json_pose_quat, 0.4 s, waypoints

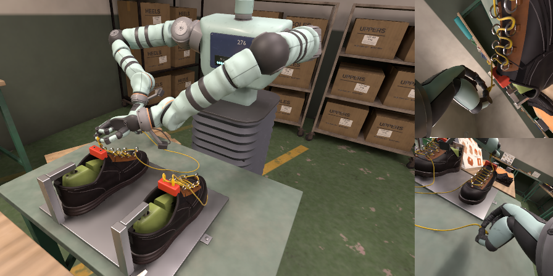R 384 -207 55, 3 38 -93, 100 -1 3, 0, tips 15 32 90, 16 44 91, 5 36 55. L 627 -113 177, 98 -9 -20, 10 100 0, 0, tips 15 -32 90, 17 -44 92, 6 -38 53. Base. Camera 927 361 491, -76 -41 -50, -50 86 6
{"right": {"position": [0.384, -0.207, 0.055], "rotation": [0.125, -0.696, -0.691, -0.146], "gripper": 0.000, "thumb": [0.015, 0.032, 0.090], "index": [0.016, 0.044, 0.091], "middle": [0.005, 0.036, 0.055]}, "left": {"position": [0.627, -0.113, 0.177], "rotation": [0.631, 0.037, 0.774, -0.031], "gripper": 0.000, "thumb": [0.015, -0.032, 0.090], "index": [0.017, -0.044, 0.092], "middle": [0.006, -0.038, 0.053]}, "base": [0.000, 0.000, 0.000]}

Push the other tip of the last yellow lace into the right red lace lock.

{"right": {"position": [0.451, -0.203, 0.085], "rotation": [0.213, -0.681, -0.650, -0.263], "thumb": [0.016, 0.042, 0.084], "index": [0.018, 0.035, 0.085], "middle": [0.005, 0.037, 0.054]}, "left": {"position": [0.628, -0.113, 0.177], "gripper": 0.001, "thumb": [0.016, -0.043, 0.084], "index": [0.018, -0.032, 0.084]}}
